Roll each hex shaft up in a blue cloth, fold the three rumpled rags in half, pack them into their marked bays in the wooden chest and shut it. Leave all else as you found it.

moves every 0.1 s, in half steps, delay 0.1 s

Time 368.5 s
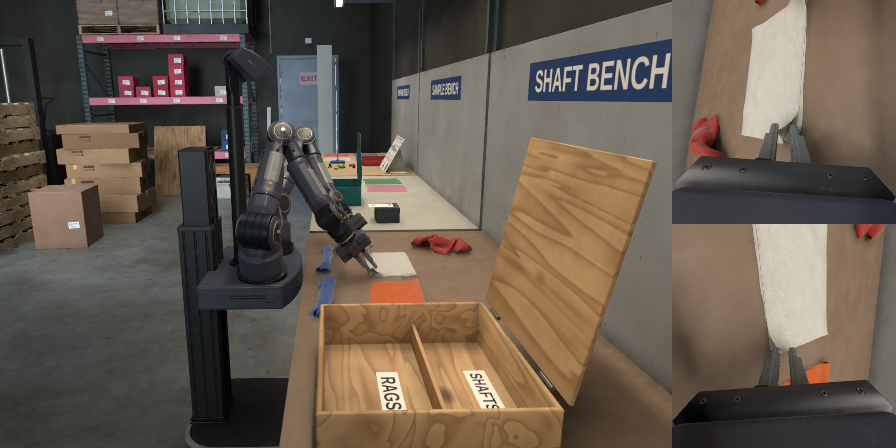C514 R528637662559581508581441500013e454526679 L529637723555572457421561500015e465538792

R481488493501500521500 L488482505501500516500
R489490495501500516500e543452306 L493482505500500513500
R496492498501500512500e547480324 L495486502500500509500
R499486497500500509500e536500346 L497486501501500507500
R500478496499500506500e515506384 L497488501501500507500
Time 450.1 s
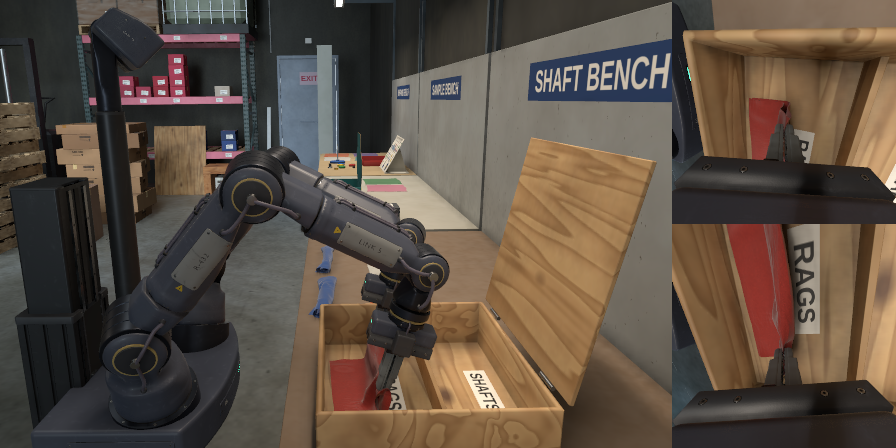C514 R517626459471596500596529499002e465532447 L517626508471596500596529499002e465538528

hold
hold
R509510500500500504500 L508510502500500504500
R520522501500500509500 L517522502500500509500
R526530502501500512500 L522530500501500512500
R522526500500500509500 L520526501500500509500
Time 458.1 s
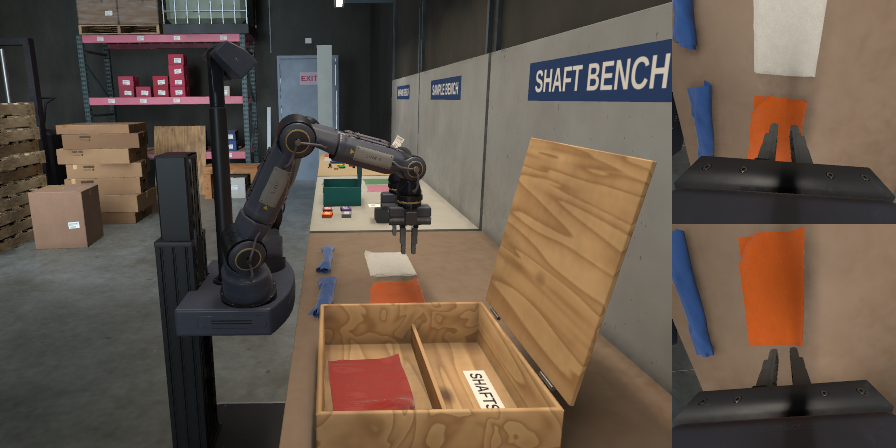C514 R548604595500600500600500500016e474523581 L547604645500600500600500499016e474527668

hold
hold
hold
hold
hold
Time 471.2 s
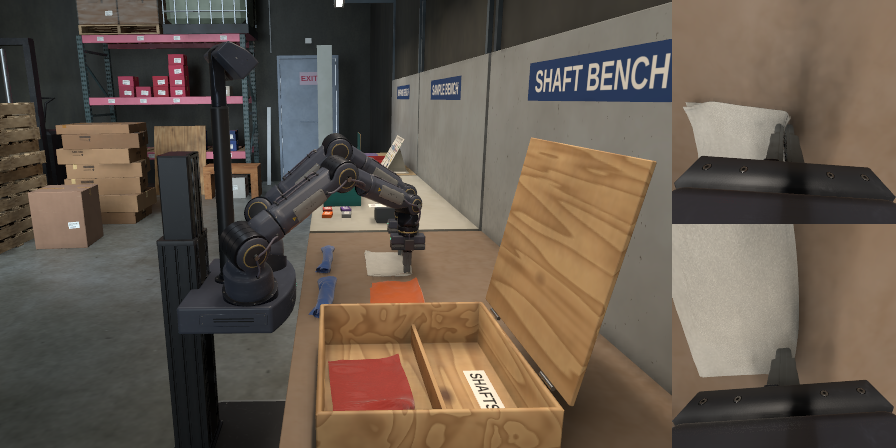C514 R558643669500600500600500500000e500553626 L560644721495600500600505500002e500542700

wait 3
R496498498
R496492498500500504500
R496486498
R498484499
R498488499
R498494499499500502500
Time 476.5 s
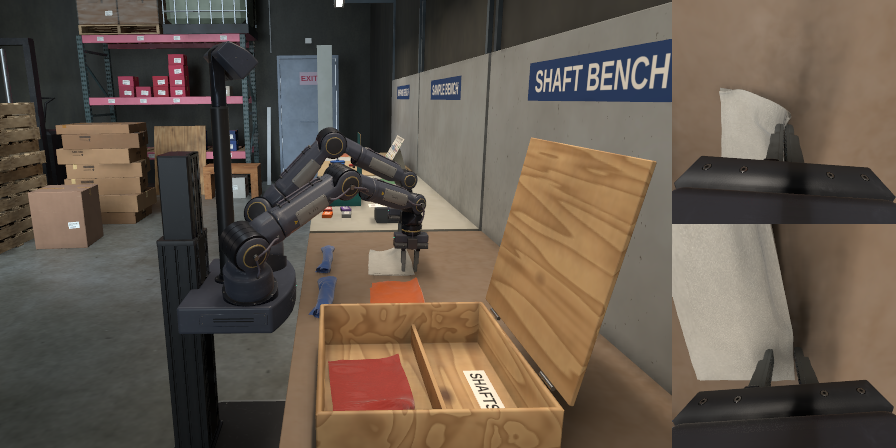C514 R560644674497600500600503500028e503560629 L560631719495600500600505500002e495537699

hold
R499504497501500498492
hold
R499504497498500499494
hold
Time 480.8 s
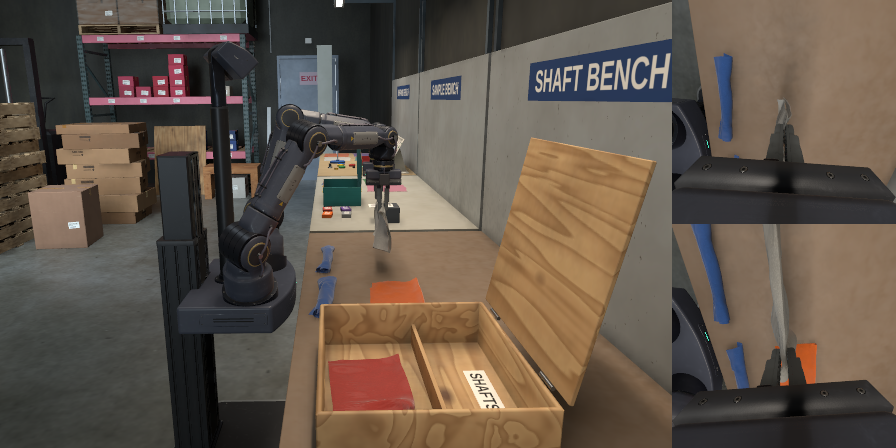C514 R536587663500600500600500499009e477525610 L537586710500600501600500499002e458516704

R489460425 L487460424
R489464416 L488464418
R487466415 L487468415
R488472418 L488474418
R489478425 L489478425
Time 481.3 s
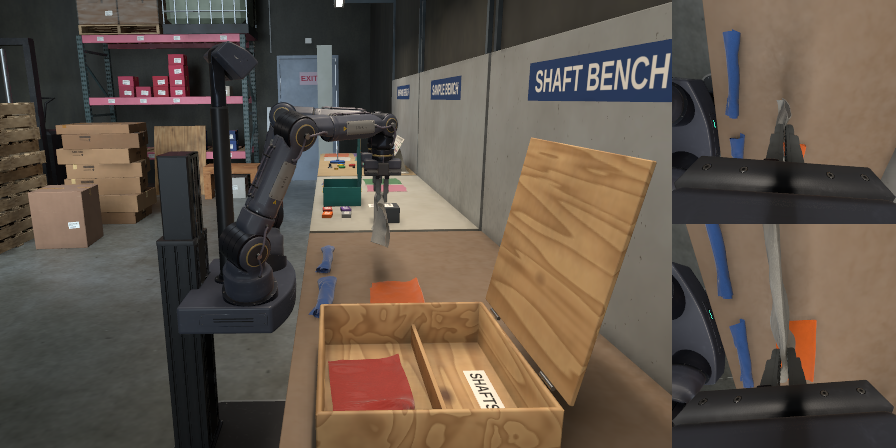C514 R534577643500600500600500499009e470520596 L534577690500600501600500499002e456515699

R490486436 L490486436
R489490447 L490490445
R489494456 L490494454
R491494464 L491496464
R494496477 L495498479
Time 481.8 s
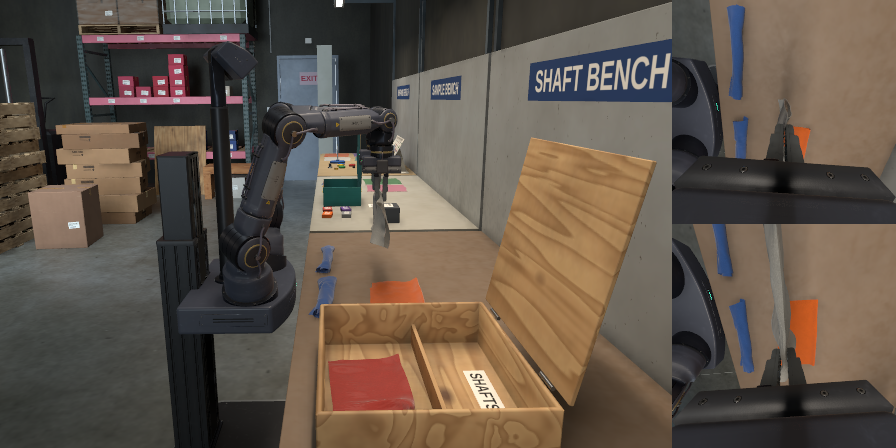C514 R531574629500600500600500499009e464518588 L532574675500600501600500499002e456515695

L497498492
hold
hold
hold
hold
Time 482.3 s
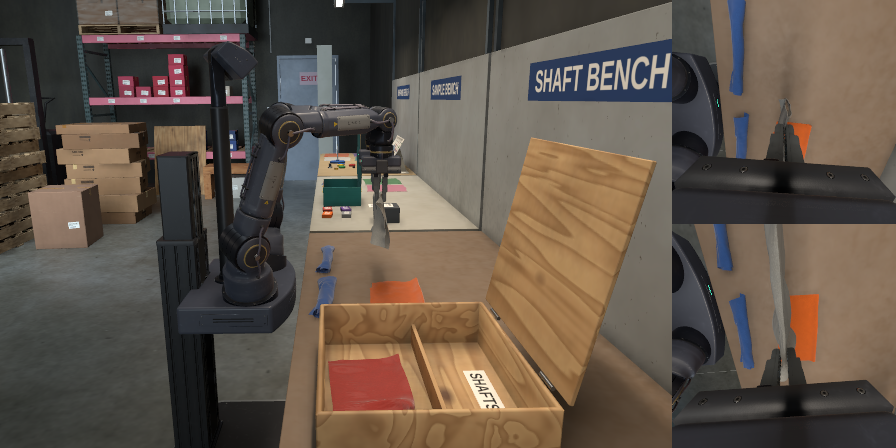C514 R531574627499600500600501499009e464518587 L532574673500600501600500499002e456515694

hold
R499500502 L497500501
R498500504 L496500503
hold
hold
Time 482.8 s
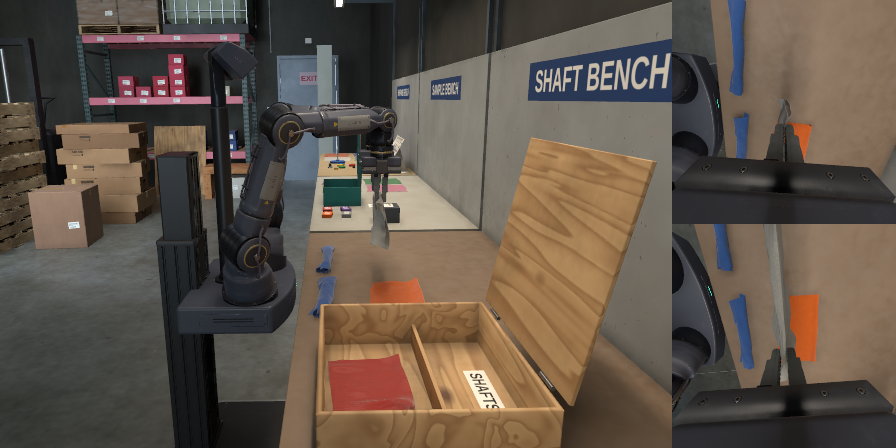C514 R531574627499600500600501499009e464518587 L532574674500600501600500499002e456515694

hold
hold
hold
hold
hold
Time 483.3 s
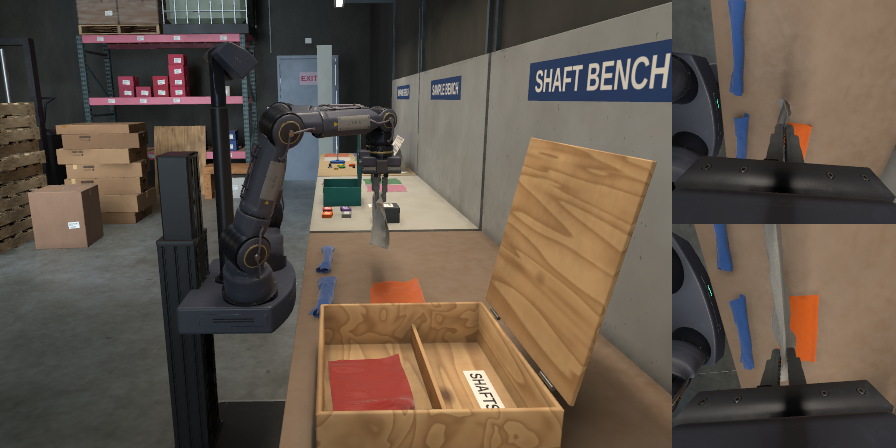C514 R531574627499600500600501499009e464518587 L532574674500600501600500499002e456515694

hold
hold
B500499500
B499495500
B498489500
B497481500
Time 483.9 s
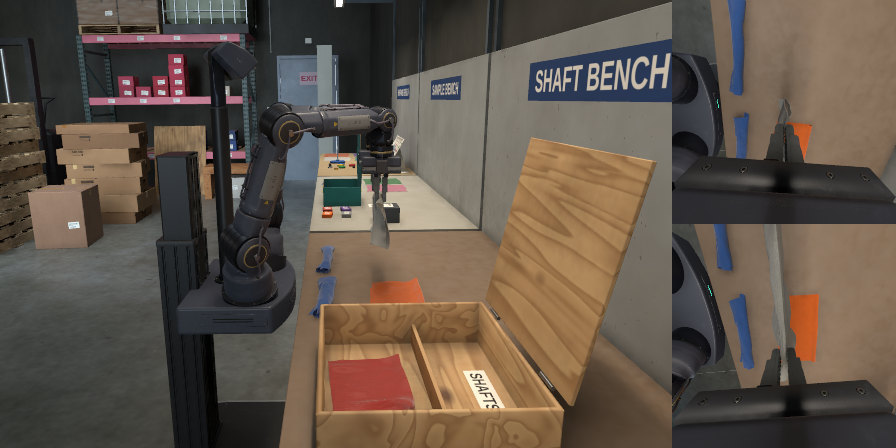C514 R531574625499600500600501499009e464518585 L531574672500600500600500499002e455515692

B496473500
B495465500
B493458500
R497498496 B492452500
B492447499
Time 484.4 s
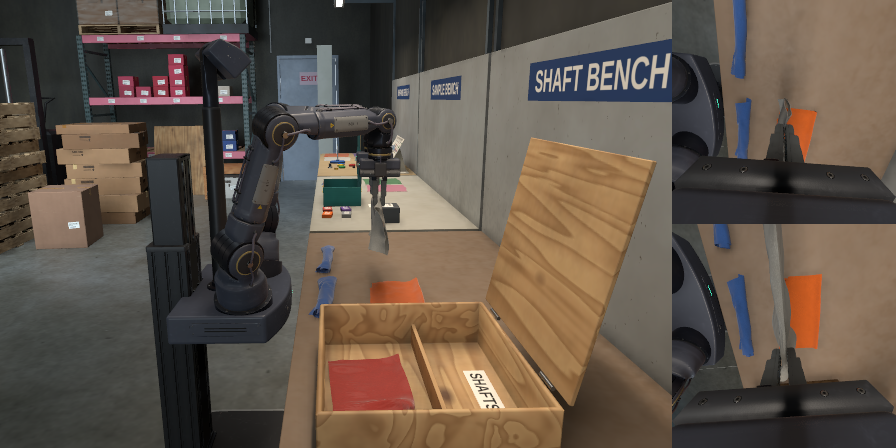C514 R528574606499600500600501499009e460518566 L528574653500600501600500499002e452515674

B491441499
B490436500
B490434500
L498498499 B489431500
B488427500
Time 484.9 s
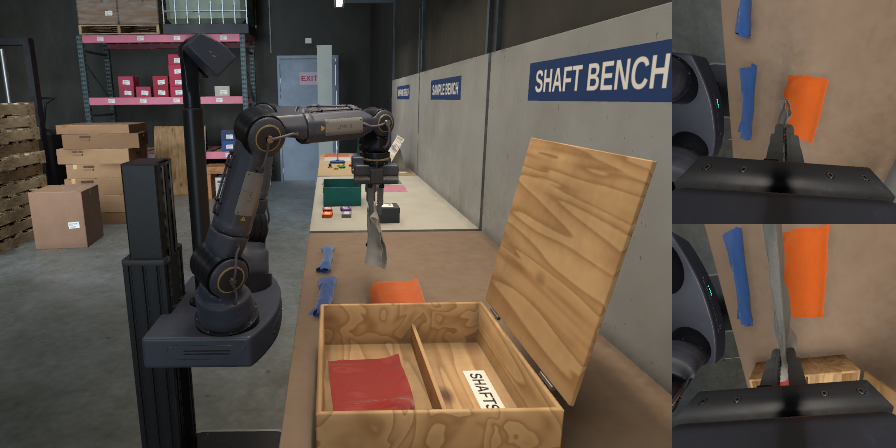C514 R522574573499600500600501499009e455518533 L523574620500600500600500499002e447515640

B488427499
B488425499
B489427500
B489427500
B489429499
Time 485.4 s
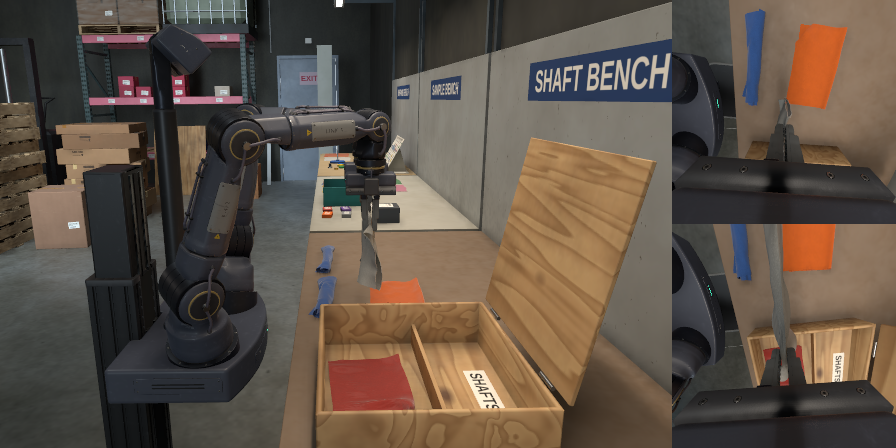C514 R516574534499600500600501499009e449518494 L517574581500600501600500499002e441515602

B489432499
B489433500
B490439500
B492444500
B492448500
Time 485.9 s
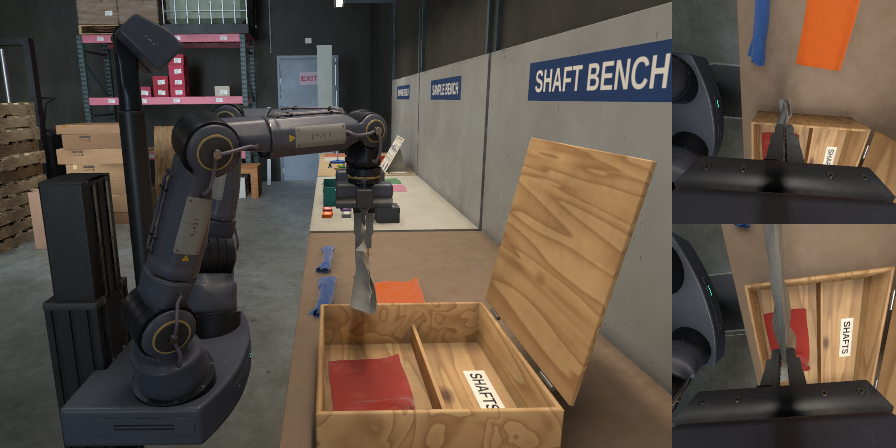C514 R511574501499600500600501498009e443518461 L511574548500600501600500499002e436515569

B493454500
B494460500
B495469499
B496476500
B497483500
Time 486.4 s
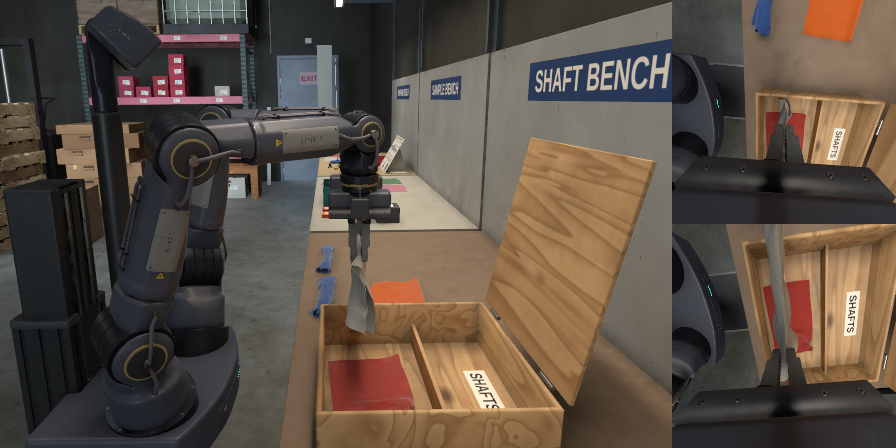C514 R508574481499600500600501498009e440518442 L508574528500600501600500499002e433515550

B499491500
hold
hold
hold
hold
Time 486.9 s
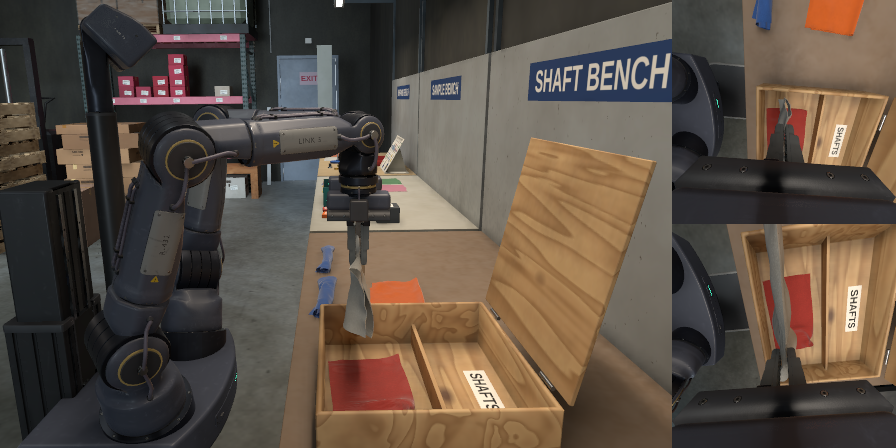C514 R507574480499600500600501498009e440518440 L508574526500600501600500499002e432515547

hold
hold
hold
hold
hold
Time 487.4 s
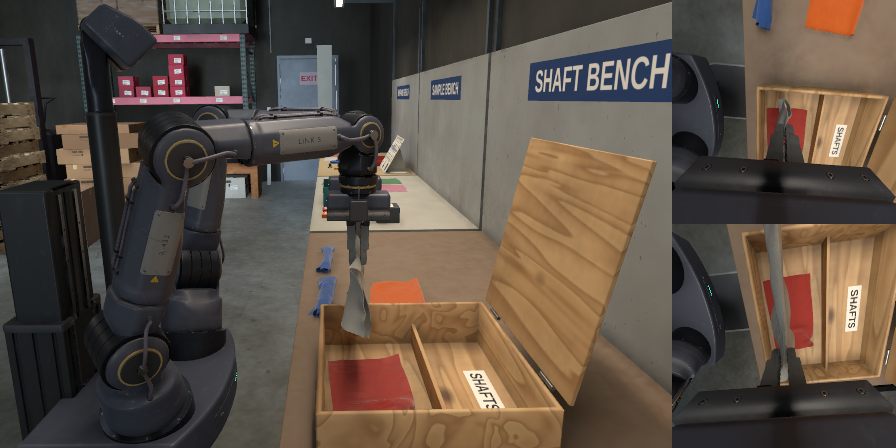C514 R507574479499600500600501498009e440518440 L508574526500600501600500499002e432515547

hold
hold
hold
hold
hold
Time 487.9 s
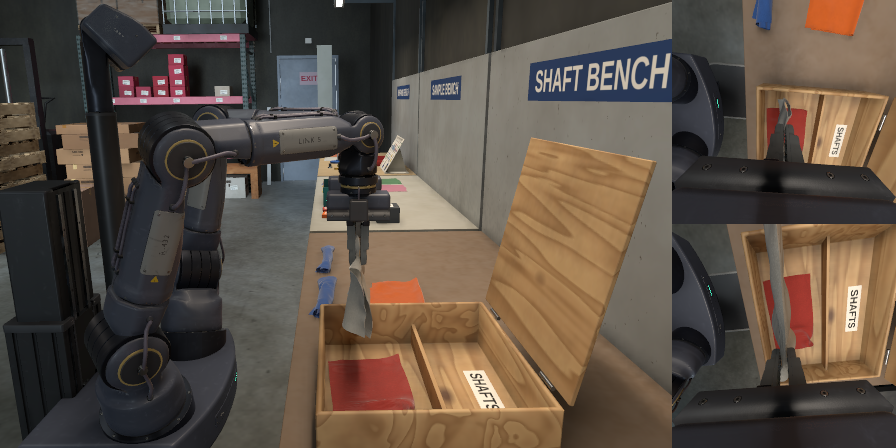C514 R507574479499600500600501498009e440518440 L508574526500600501600500499002e432515547

hold
hold
hold
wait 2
R496500469 L495500470
R492500437 L492500442499500502500
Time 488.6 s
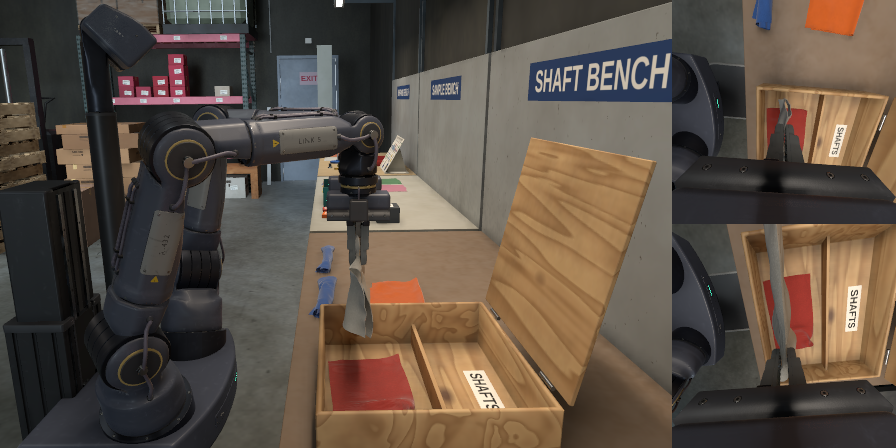C514 R507574478499600500600501498009e439518439 L508574525500600500600500499002e433515547

R488500427502500501500 L488500431
R487502442 L487502442499500502500
R485508459499500502500 L485508459499500502500
R484516469498500504500 L481516470498500504500
R480532478500500504500 L479532480500500504500
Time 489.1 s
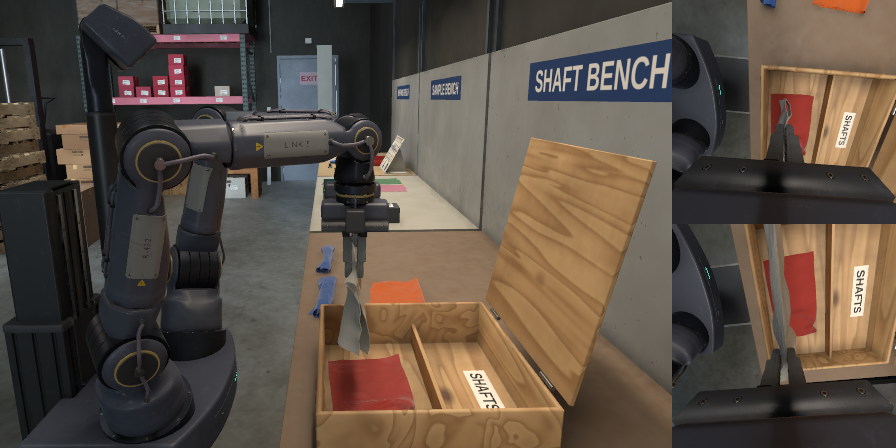C514 R504576464498600500600502498009e434517432 L505576511498600500600502499002e433516541

R477544484500500504500 L476546485500500504500
R475550492500500504500 L478550491500500504500
R479548498500500504500 L479548498500500504500
R479548501500500504500 L478548500500500504500
R477546502500500504500 L477546502500500504500
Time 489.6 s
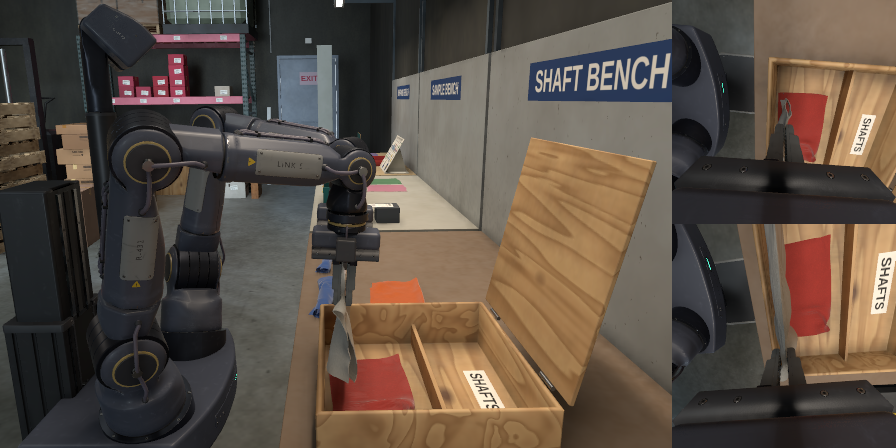C514 R499589461493600500600507498009e432517430 L500589509493600500600507499002e433516540

R477544502500500504500 L477544502
R481542502 L481544502498500504500
R487540500501500503500 L487540500498500504500
R491534500500500504500 L493534501500500504500
R499528502 L497528501
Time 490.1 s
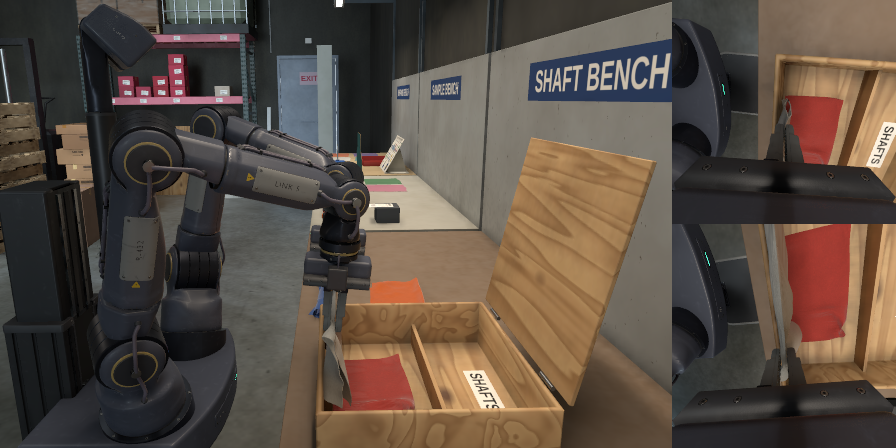C514 R495600461490599500599510498009e433517430 L496600509490599500599510499002e434516540

R504524502 L504524502501500503500
R509522500499500502500 L508522502
R512522499501500503500 L513522500499500502500
R518522500501500503500 L518522500499500502500
R522522500501500503500 L522522500500500504500
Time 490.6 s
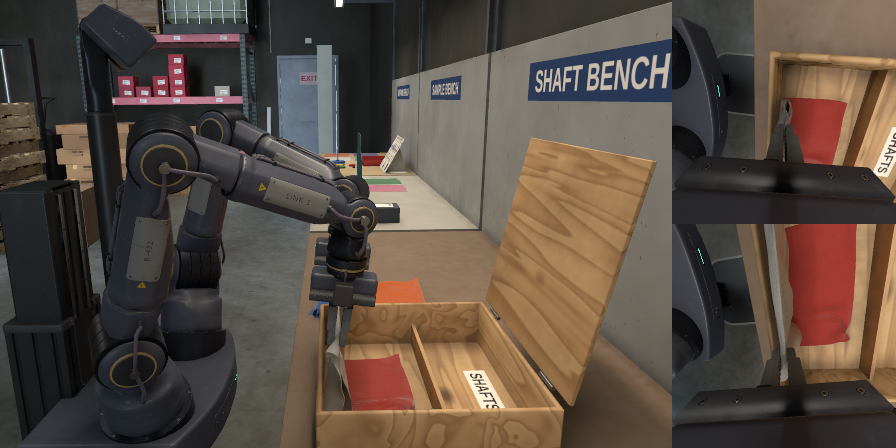C514 R498606461487599501599513498009e439519432 L499607509487599500599513499002e439518536

R527522500 L527522500
R530522499501500503500 L529522501500500504500
R531524500500500504500 L530524499
R530526499 L530524499500500504500
R529526501500500504500 L530526499500500504500
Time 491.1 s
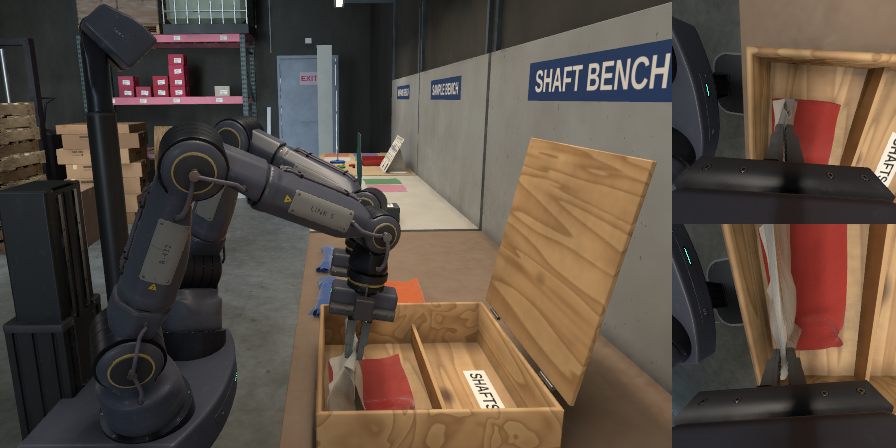C514 R506613461483599501599517498009e449522436 L507613509483599500599517499002e448522531

R529526501500500504500 L530528502500500504500
R531530500500500504500 L533530501500500504500
R534532499500500504500 L533532501500500504500
R534532499500500504500 L532530499500500504500
R531530500500498504500 L531530500500500504500
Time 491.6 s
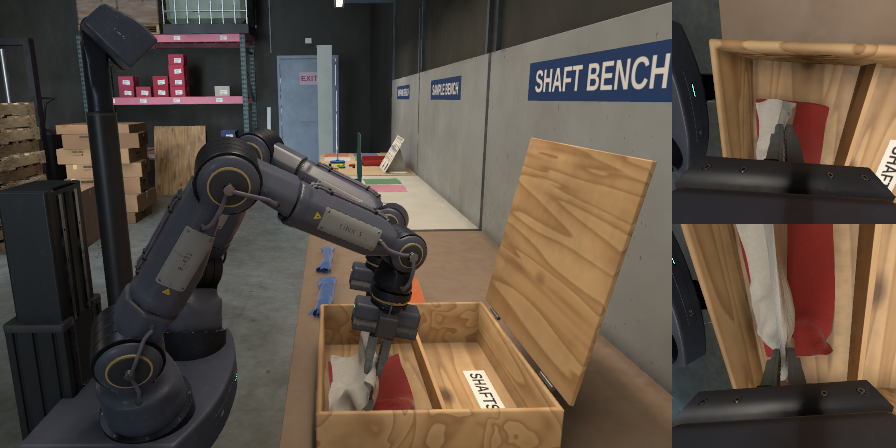C514 R515621461479598501598521498009e460528439 L515621509479598500598521499002e459530527

R520518501 L520520501
hold
R497498501 L497498501
hold
hold
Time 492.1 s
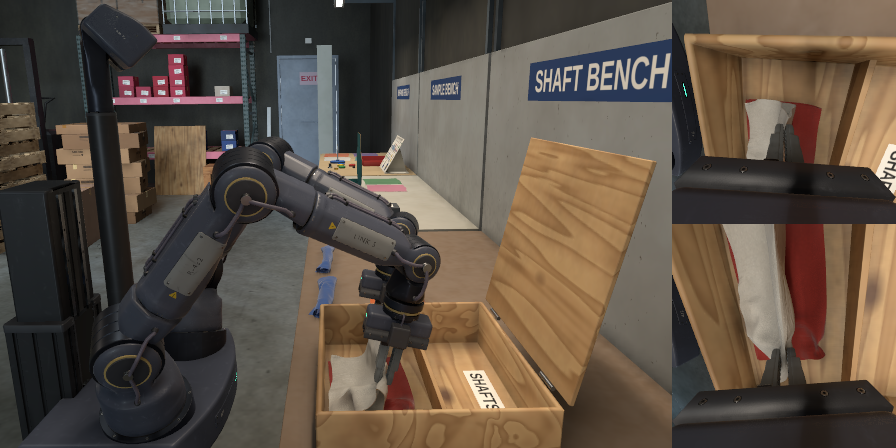C514 R517624461478598501598522499009e463531440 L518624509478598500598522499002e462532526

R511508501e516512513 L509508500
R522518500499500502500 L520518501501500503500
R529524501 L524524501
R526524498499502502500 L522522500499500502500
R523522498501500503500 L521522499499500502500
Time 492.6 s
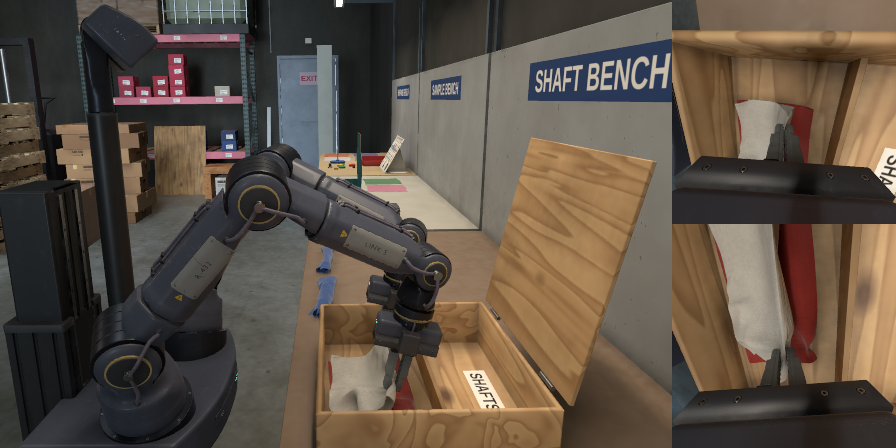C514 R523628461476597500597524499009e469535442 L523628509476597501597524499002e467537525

R522520500 L518520500
R520518501 L515520501501500503500
R515518501500500500500 L513518500
R513516500 L513516500
R513516500 L513516502
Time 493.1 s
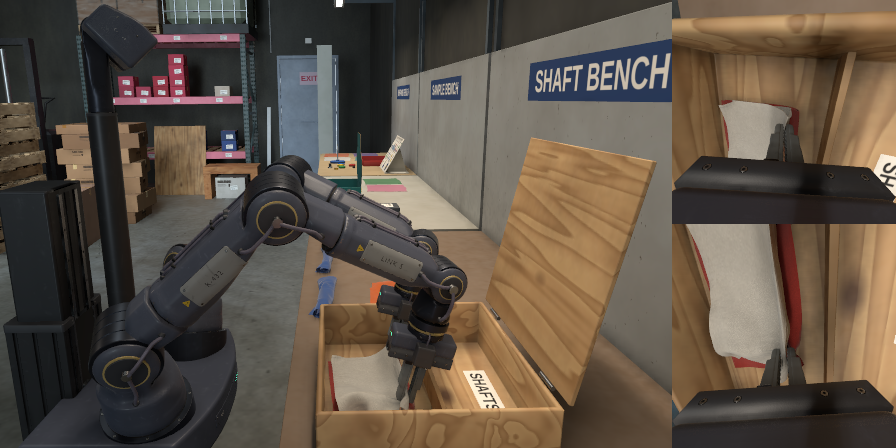C514 R528633461475597501597525499009e475541444 L527633508474597501597526499002e473543524

R512514499 L511514501
R509514500 L509514500
R508512502500500500500 L509512500
R506510501 L506512501
L504506502
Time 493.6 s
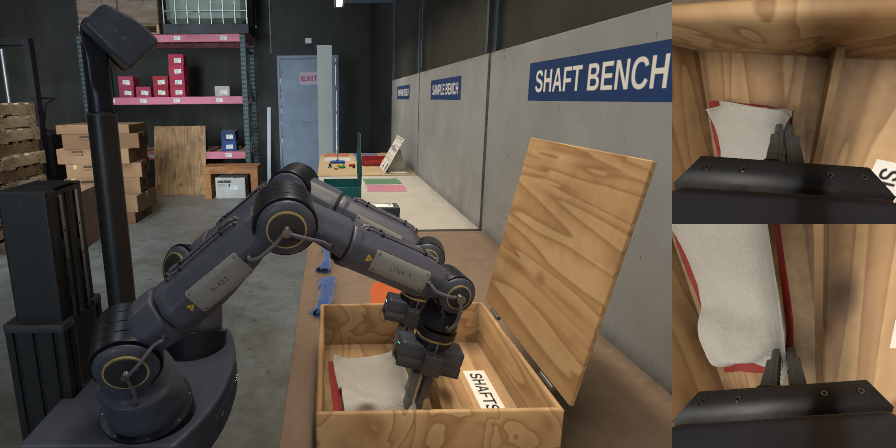C514 R531637461474597501597526499009e478545444 L530637509474597501597526499002e476547523

R500502500
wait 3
R497498501500500500513 L498498499500500500512
hold
hold
L497500501
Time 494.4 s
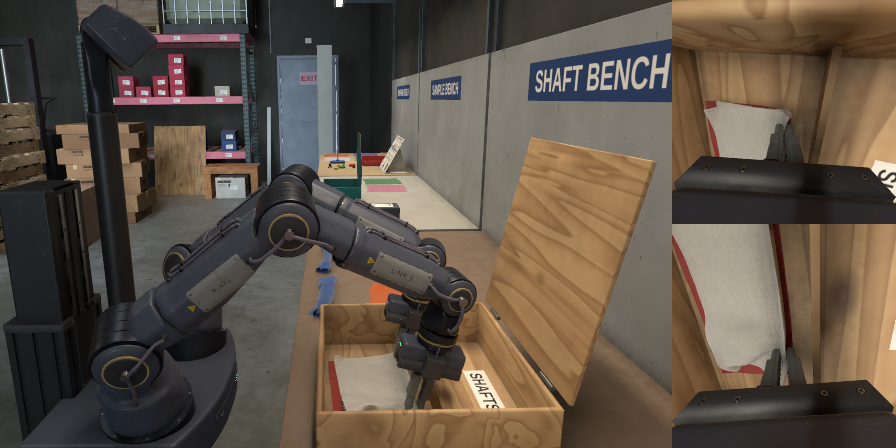C514 R531638461474597501597526499009e478545444 L531637508475597501597525499011e476547523

hold
hold
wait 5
R497494501499500497500 L502494501499500497500
R499490502499500493500 L507490499499500493500
R497484501500500491500 L507486499499500488500
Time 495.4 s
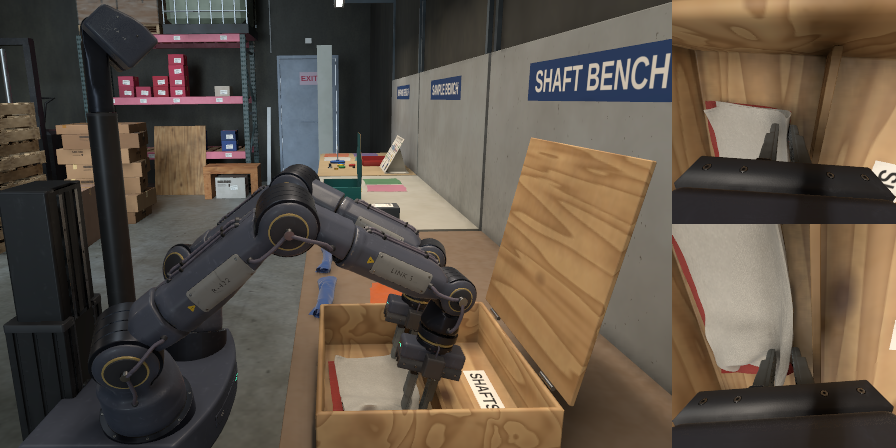C514 R531637461475597501597525499022e477544444 L531637508476597500597524499014e475546523

R497480501500500491500 L504482500499500488500
R496476500499500493500 L499478502500500491500
R496474500498500495500 L496476503500500491500
R495472497 L493472501500500491500
R490470497500500500500 L493468501499500493500
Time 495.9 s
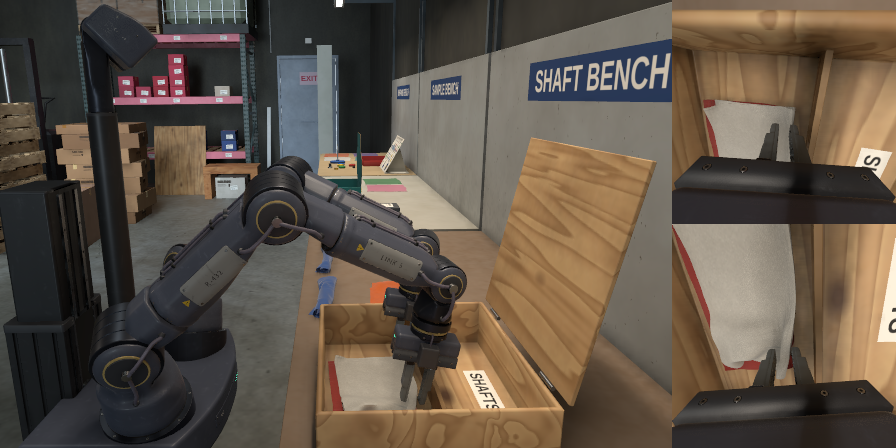C514 R531632461482598500598518499022e473539443 L532632508485599500599515499014e470540524

R486468497501500503500 L488462501501500494500
R479468498502500505500 L484460501501500494500
R471468496501500507500 L479456501501500494500
R468466493500500509500 L477454502500500496500
R474474493 L481464502500500496500
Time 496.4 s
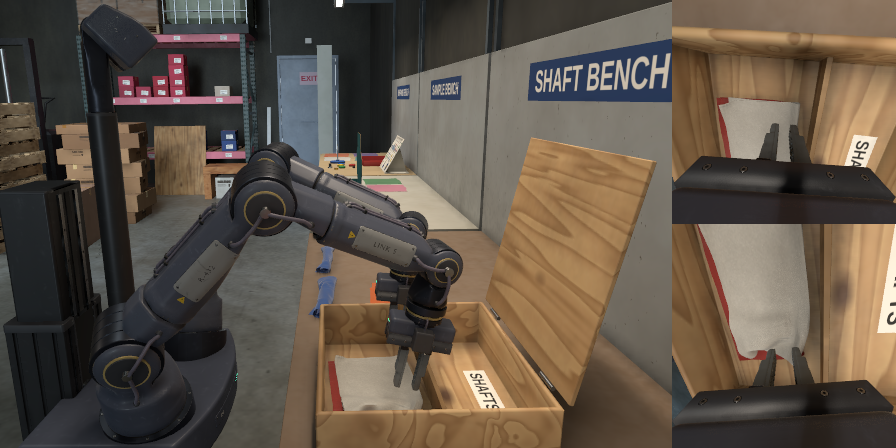C514 R526624460478598501598522499022e468535441 L528622508490600501600510499014e462533526

hold
hold
hold
R496474500500500491500 L487476509499510497500
R493450501500500482500 L475456519498520495500
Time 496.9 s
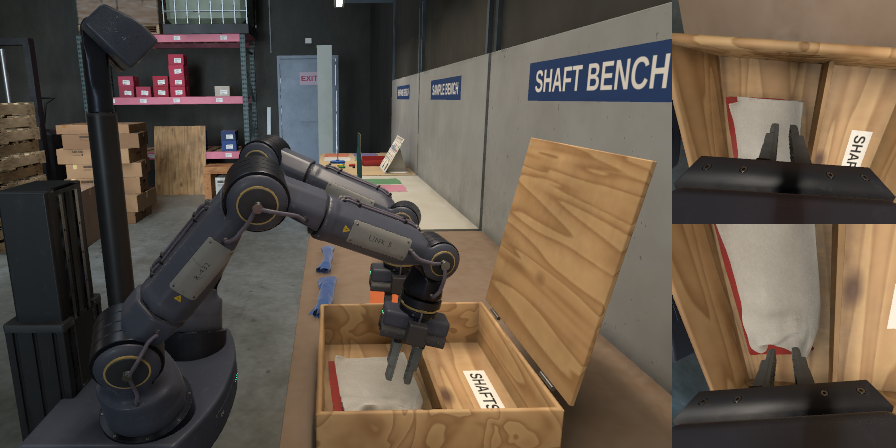C514 R524622459476597501597524499022e466533440 L527619509492600501600508498014e460530527

R492434503498500477500 L468442524497524492500
R495440502498500477500 L468448522499524493500
R496438500500500478500 L470446523499524493500
R496442500499500479500 L473450522499522493500
R496462500500500487500 L482468513500514496500
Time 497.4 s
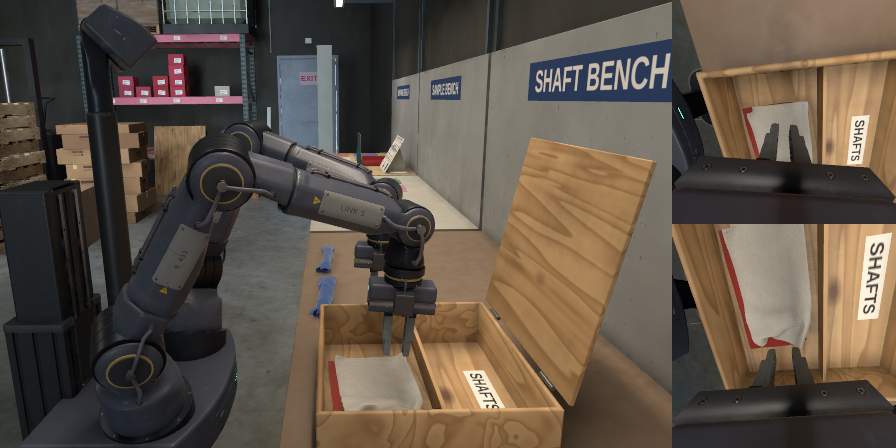C514 R522606459496600500600504499022e452524437 L520605514499600500597501477014e448521537

L491488504501506498500
hold
L500500500
hold
B501505500
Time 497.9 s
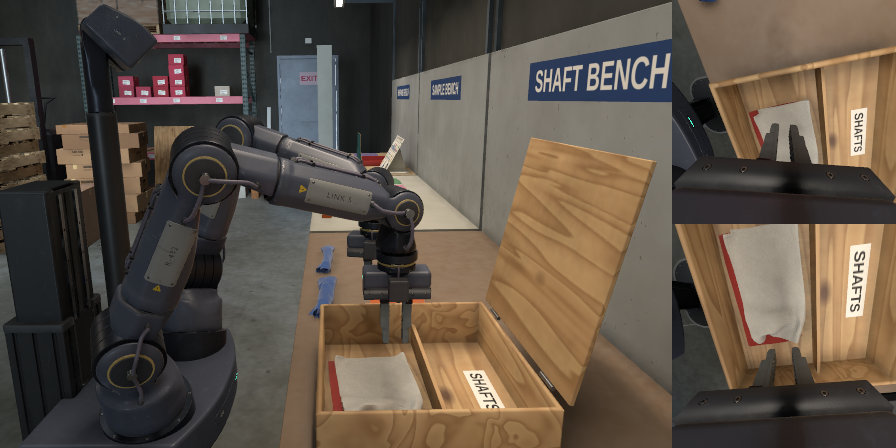C514 R522603459500600500600500499022e450523436 L518603515500600500596500473014e446521537

R497498501 B502513500
B504523500
B505532500
B507541500
B508548500
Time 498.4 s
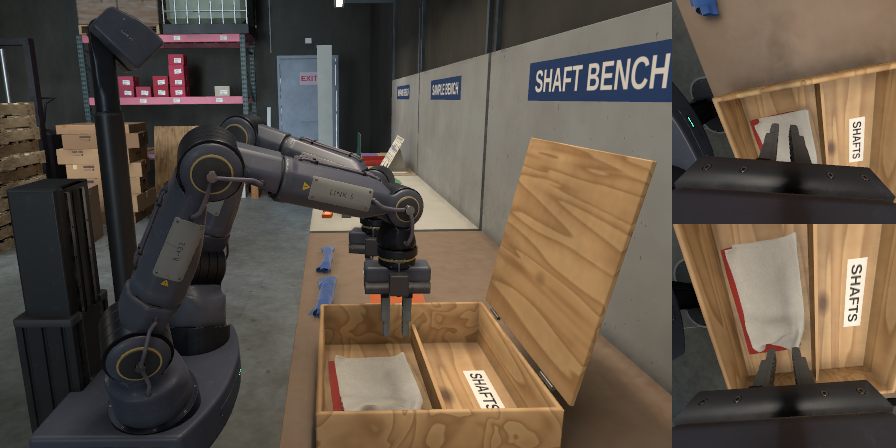C514 R524603469500600501600500499022e452523449 L520603526500600500596500473014e449521550

B509556499
B510561499
B511566500
B512569500
B512572500
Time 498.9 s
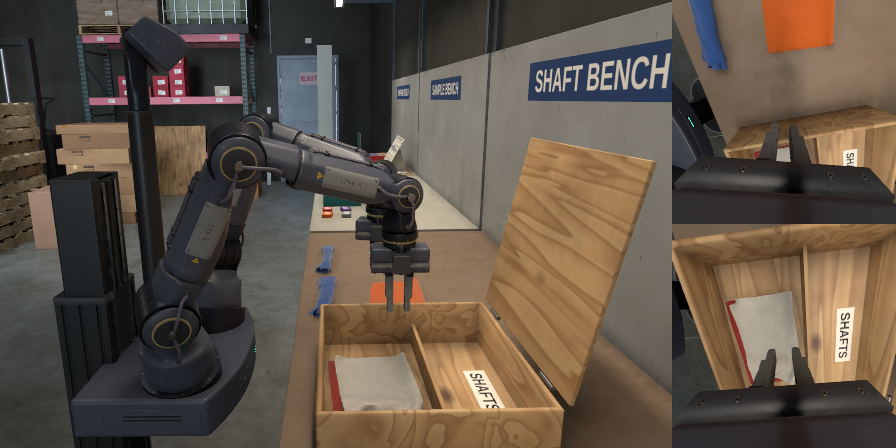C514 R529603500500600501600500499022e458523481 L525603556500600500596500473014e454521582

B512571500
B512570500
B512568499
B511564499
B510560500
